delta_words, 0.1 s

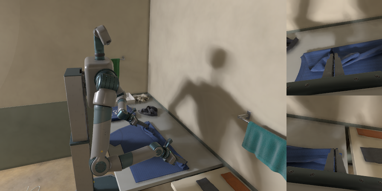R 287 854 1011, 76 58 29, 35 1 -94, 4. L 44 834 1430, 77 57 29, 35 0 -94, 4. Base. Camera 900, 1 36 93, 100 -2 0

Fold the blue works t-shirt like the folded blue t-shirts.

R left 3 down 5 near 1 tipaway 0 close 1 L left 9 down 13 near 3 tipaway 0 close 2 B500500500
